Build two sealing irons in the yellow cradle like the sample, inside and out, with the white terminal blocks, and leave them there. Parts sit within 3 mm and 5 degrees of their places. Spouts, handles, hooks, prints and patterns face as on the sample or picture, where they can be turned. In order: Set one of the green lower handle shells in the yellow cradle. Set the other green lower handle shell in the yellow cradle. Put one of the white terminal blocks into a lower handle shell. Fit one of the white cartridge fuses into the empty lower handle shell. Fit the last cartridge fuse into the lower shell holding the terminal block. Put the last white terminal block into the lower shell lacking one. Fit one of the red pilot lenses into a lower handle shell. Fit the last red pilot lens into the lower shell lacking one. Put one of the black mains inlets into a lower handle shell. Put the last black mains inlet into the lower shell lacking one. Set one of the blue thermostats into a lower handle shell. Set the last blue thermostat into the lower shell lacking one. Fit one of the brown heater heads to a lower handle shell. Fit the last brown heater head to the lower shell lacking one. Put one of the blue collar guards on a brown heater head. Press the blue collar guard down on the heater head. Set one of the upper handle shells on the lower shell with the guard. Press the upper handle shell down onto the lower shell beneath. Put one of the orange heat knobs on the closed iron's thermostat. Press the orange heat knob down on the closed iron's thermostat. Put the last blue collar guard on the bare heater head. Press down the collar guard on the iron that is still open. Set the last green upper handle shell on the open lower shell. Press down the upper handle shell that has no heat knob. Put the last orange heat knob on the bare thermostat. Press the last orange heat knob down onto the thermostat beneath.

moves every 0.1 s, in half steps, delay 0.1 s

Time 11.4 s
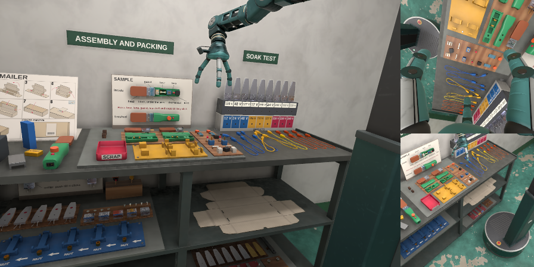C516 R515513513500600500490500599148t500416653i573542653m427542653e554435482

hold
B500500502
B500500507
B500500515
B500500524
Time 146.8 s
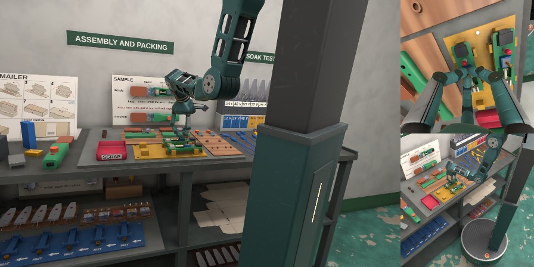C516 R485570502501600501453501411005t500491652i510506652m490506651e514510432

Ri504502501m495503501
Rm498501501
Rm500500501
hold
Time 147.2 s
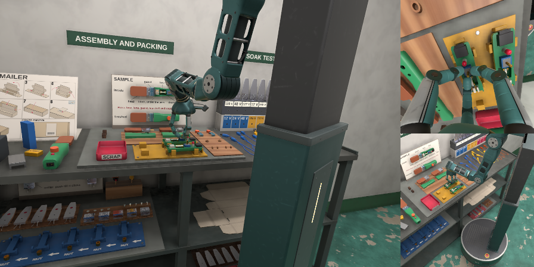C516 R485570502501600501454501411016t500483652i514508652m486508652e514510432

hold
R500486500
R498470504500498500500
R493452515500494500500
R489442530500488500500
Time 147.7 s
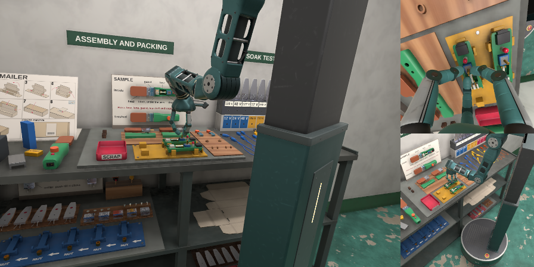C516 R484564503501600501455501411016t500483652i514508652m486508653e514510433

R481436553498482499500
R474436572498474499500
R470440581499470502500
R469444583499468502500
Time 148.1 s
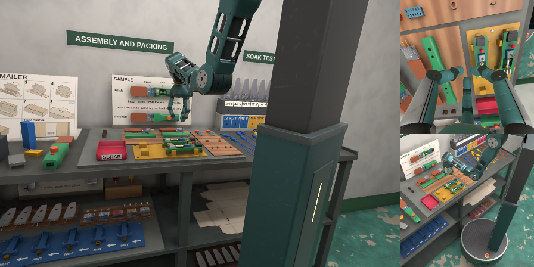C516 R479551516501600500471500404016t500483652i514508652m486508653e508506444

R468446586500468500500
R468446586500468500500
R468448586501468503500
R468452584501468503500
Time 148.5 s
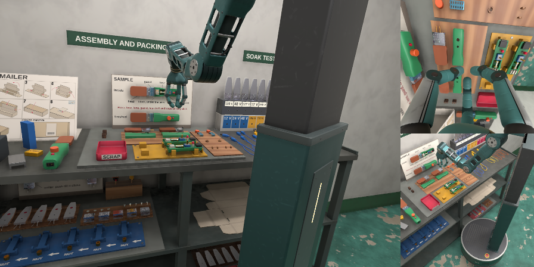C516 R473541532501600500492500400016t500483652i514508652m486508653e503500456

R473458575502472501500
R477464564502476501500
R485476544500482500500
R490484526500490500500
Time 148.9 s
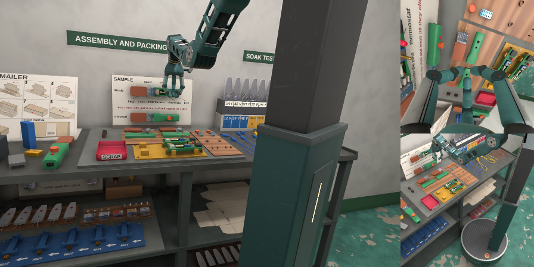C516 R468533547500600500511500401016t500483652i514508652m486508653e498489470

R495492511501496503500
hold
hold
R500500500
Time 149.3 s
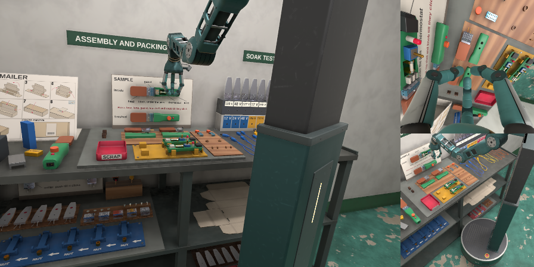C516 R467532550500600500514500401016t500483652i514508652m486508653e498486474

hold
R500508500e500506500
R500520500e500518500
R500532500e500532500
R500542500e500540500
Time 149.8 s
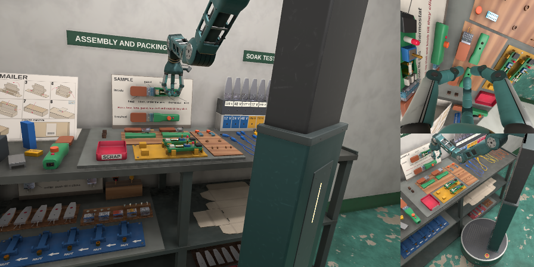C516 R467534550499600500514500401016t500483652i514508652m486508653e498488474

R500550500e501544498
R500550500e501544498
R500546500e500542500
R500542500e500540500
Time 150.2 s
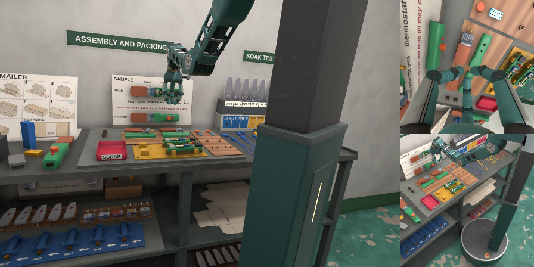C516 R467544550500600500514500401016t500483652i514508652m486508653e498496473

R500538500e500540500
R500538500e500542500
R500540500e500542500
R500540500e500542500
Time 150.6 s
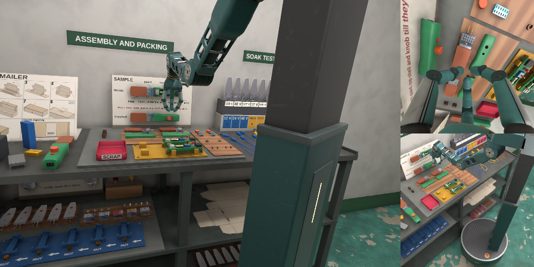C516 R467552550499600500514500401016t500483652i514508652m486508653e498505473

R500542500e500542500
R500542500e500542500
R500540500e500542500
R500540500e500542500
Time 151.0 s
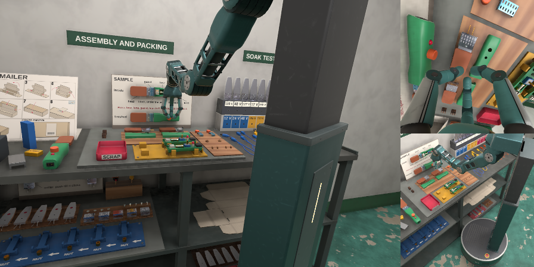C516 R467561550500600500514500401016t500483652i514508652m486508653e498514473

R500536500e499542502
R500526500e499536502
R500512500e499520502
hold
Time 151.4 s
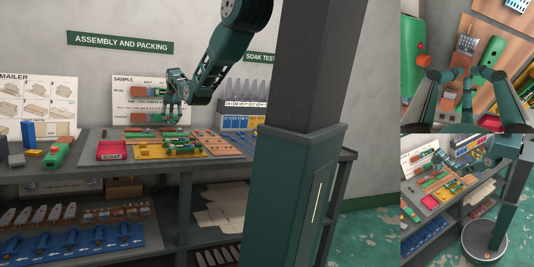C516 R467569550500600500514500401016t500483652i514508652m486508653e498523474

hold
hold
hold
Rt500485500i509505500m492505499
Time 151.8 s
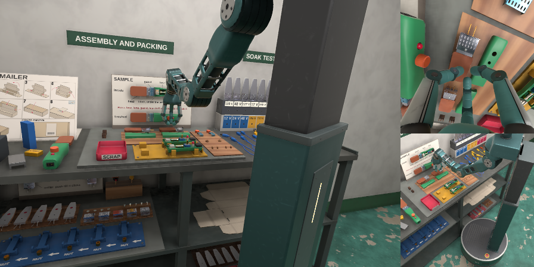C516 R467569550499600500514500401016t500483652i514508652m486508653e498523474

Rt500483501
Rt500481501i508505500m490506500
Rt500479501m488507501
Rt500479499m487507501
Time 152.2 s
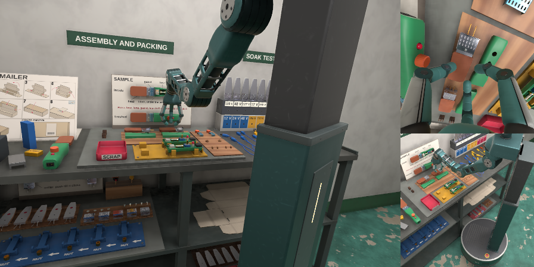C516 R467569550500600500514500401043t500464653i522513652m477513652e498523474

Rt500484499m487507501
Rm488507500
hold
hold
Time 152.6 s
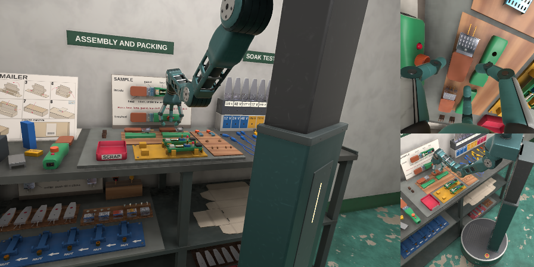C516 R467569550500600500514500401068t500445653i524514652m462522653e498523474

hold
hold
R500510500
R501520498501498498500
R501530498
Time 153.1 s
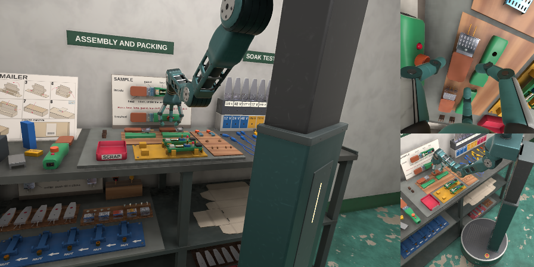C516 R467570550499600500514500401071t500444653i524514652m459524653e498523474

R500534500500500500500
R500530500
R500524500
R500514500
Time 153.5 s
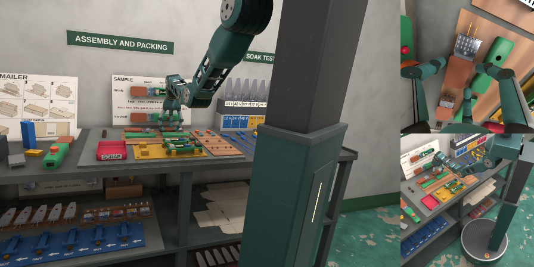C516 R467576550500600500515500401071t500444653i524514652m459524653e498524473

hold
hold
hold
Ri492495500m509495500
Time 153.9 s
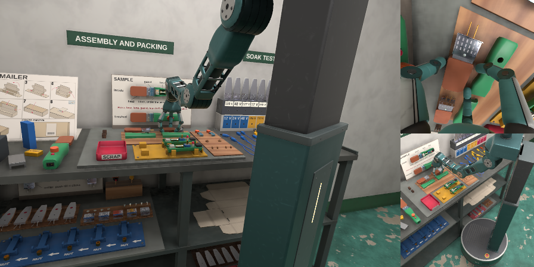C516 R467578549500600500515500401071t500445653i524514652m459524653e498524472

Rt500511500
Rt500512500
Rm504498500
Rt500507499i495497499m505497499
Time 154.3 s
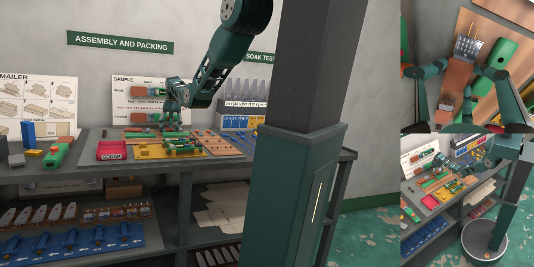C516 R467578550500600500515500401058t500450653i518510653m465520653e498524473

Ri492496498m508496498
Ri490494497m510494498
Ri489494495m511494497
Ri489493494m509495497
Ri489494493m505497498
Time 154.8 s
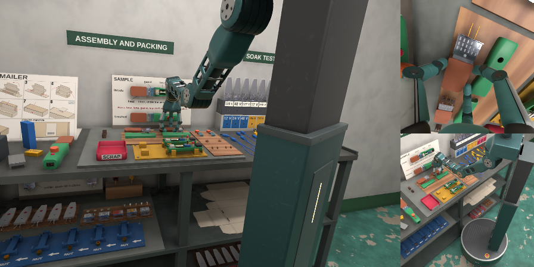C516 R467578550500600500515500401052t500449653i516509653m471517652e498524473

hold
hold
R500484500i503502501m492505502
R498468499i505503502m492505502
